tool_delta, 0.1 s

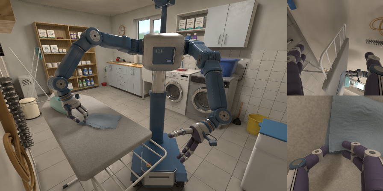R -356 390 661, 26 95 17, 97 -25 -6, 30, tips 0 -24 146, 12 23 147, -12 23 146. L 137 384 432, -85 40 -35, -37 -92 -15, 126, tips 0 76 146, 12 -74 147, -12 -74 147. Camera 1296, 0 34 94, 100 0 0

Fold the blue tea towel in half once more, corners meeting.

R500506503500500500501t500500500i500501500m500500500 L500500500t500500499i500500500m500500500
